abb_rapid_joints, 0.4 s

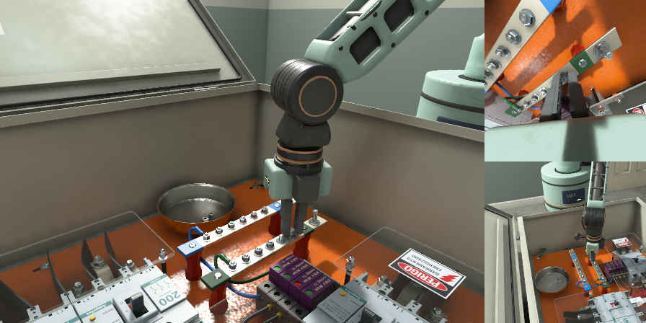R joints -10 71 -27 71 36 46 93, 694 -59 692, 0 0 -100, -88 48 0, 10. Torso joints 92. Camera 1042 218 1005, -61 -69 -39, -76 65 2
MoveAbsJ [-9.7,70.7,-26.5,71.2,35.7,46.2,92.7], vmax, fine, tool0;
g_MoveTo 9.6;
Set_torso [92.4];

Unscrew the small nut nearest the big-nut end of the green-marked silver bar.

MoveAbsJ [-3.7,68.4,-15.2,71.6,20.8,42.6,41.9], vmax, fine, tool0;
g_MoveTo 6.5;
